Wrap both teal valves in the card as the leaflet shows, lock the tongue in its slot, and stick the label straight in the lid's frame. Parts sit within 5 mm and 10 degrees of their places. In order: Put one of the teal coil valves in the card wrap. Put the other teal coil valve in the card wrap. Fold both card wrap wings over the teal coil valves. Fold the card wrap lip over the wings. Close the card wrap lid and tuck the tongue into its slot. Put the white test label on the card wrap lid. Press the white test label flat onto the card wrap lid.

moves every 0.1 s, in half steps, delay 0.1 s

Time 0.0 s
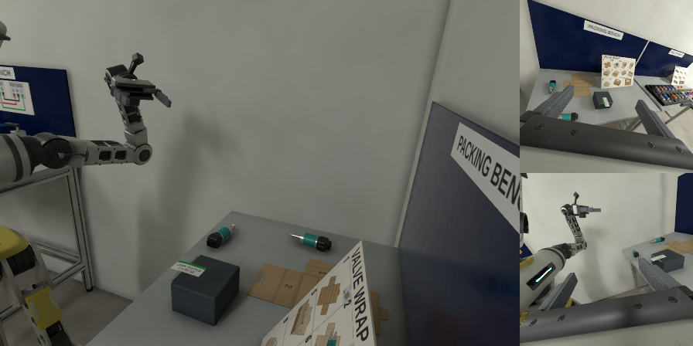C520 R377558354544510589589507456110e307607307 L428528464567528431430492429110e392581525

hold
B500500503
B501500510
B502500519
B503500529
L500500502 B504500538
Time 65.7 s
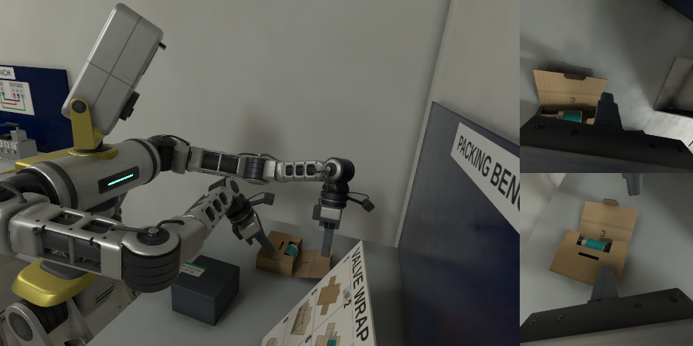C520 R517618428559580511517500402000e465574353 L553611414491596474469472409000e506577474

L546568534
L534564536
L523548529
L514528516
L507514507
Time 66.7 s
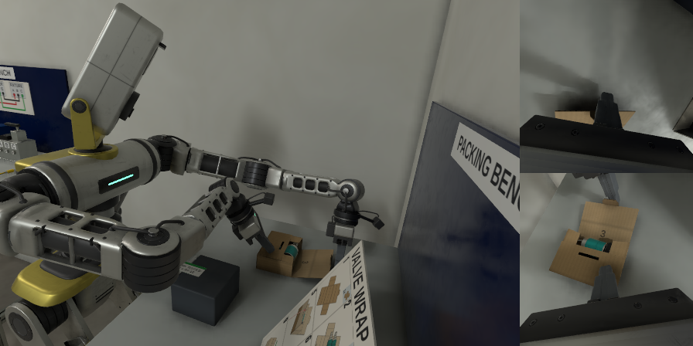C520 R517618428559580511518500402000e465574353 L562627422491596474469472409000e505580474

L483492506
L485474504
L481466506
L477462507
L471464511
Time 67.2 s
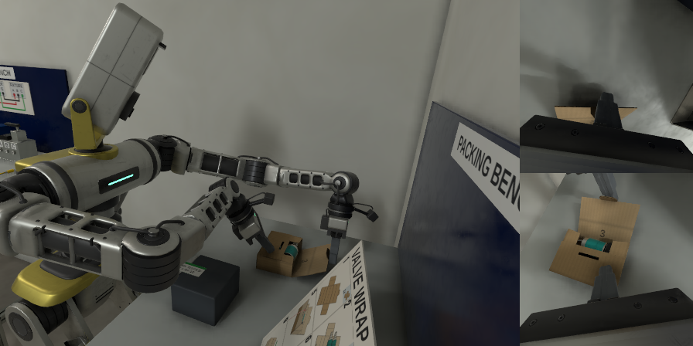C520 R517618428559580511518500402000e465574353 L557620424492596474469472409000e505580481

L468466512
L464472512
L462476514
L460480513
L460484513
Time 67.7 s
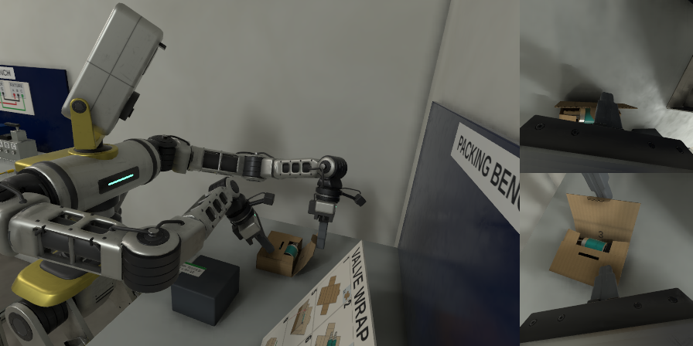C520 R517618428559580511518500402000e465574353 L549612427492596474469472409000e504579488

L462490514
L466494512
L469498510
L469502510
L469508510
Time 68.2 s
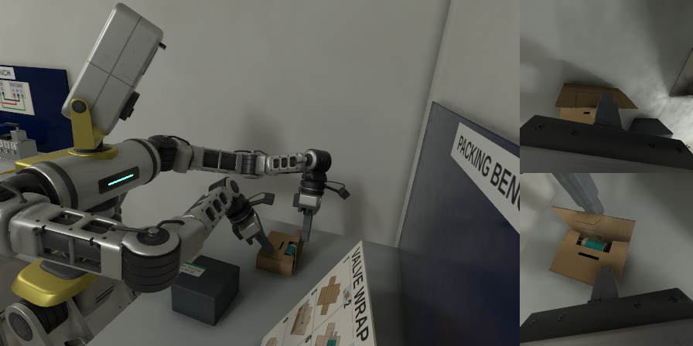C520 R517618428559580511518500402000e465574353 L538610430492596474469473409000e500581498

L473514509
L477520509
L479524508
L489520505
L498510502
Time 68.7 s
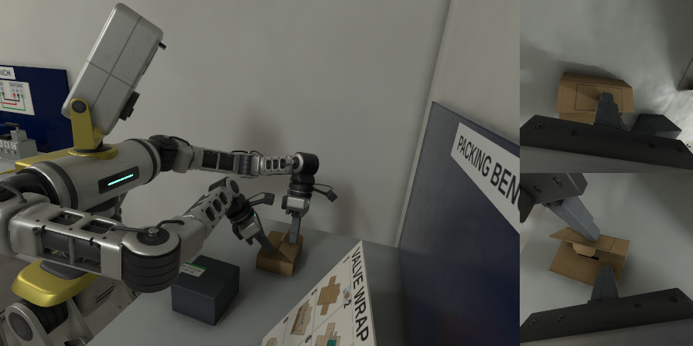C520 R517618428559580511518500402000e465574353 L532614432492596474469472409000e497583503

hold
hold
L500506500
L500508500
L504508498
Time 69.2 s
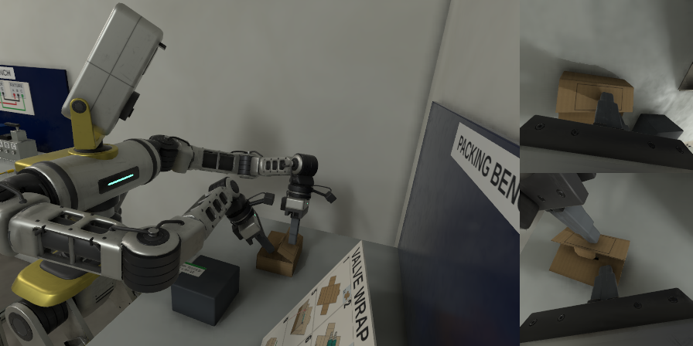C520 R517618428559580511518500402000e465574353 L532615432491596474469472409000e497583503

L510508497
hold
hold
hold
hold
L504504498
